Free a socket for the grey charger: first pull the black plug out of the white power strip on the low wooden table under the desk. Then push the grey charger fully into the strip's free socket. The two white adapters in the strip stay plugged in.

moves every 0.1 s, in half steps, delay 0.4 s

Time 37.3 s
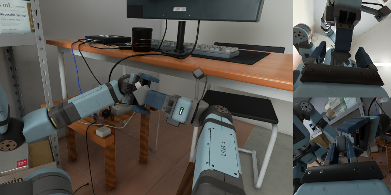C520 R503545376408481534528529592025e513559266 L505546377538487408523405523085e399582384

L496502499478482533500
L496502499472478541500
L494502502469476546500
L494502502469474546500
L494500500469474546500
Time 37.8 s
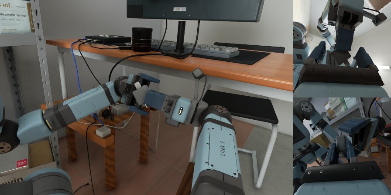C520 R503545376408481534528529592025e513559266 L504546377549484414535413536085e393584380

L493500498467474546500
L493498498467476546500
L495498497467476546500
L497496497467476546500
L499496498467476546500
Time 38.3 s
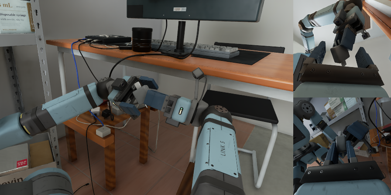C520 R503545376408481534528529592025e513559266 L502546377574489434553450568085e379584375

L503498497468474548500e494498502
L503498497469476546500
L503496497469476544500e527512478
L504498499473480539460
L504500499483486528460
